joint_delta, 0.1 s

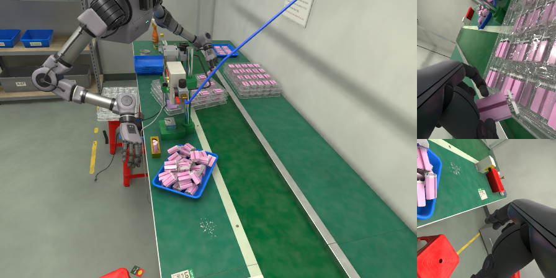R joints -47 26 122 -35 -71 63, 189 -479 172, -19 -40 -90, 77 -62 12, 96, tips 15 -12 123, 26 105 124, 5 106 125, -16 106 122, -40 102 103. L joints -17 57 61 -57 62 40, 358 535 157, 40 2 -92, -22 97 -8, 22, tips 15 -21 109, 23 -71 110, 5 -45 63, -12 -43 56, -28 -40 51. Torso joints 572. Base. Camera 594 -1210 912, -10 78 -61, 98 18 8

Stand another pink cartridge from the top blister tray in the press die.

R500499500500500500500t500500500 L475503515549472336485t502489497i499511496m500500500r500500501l500500500
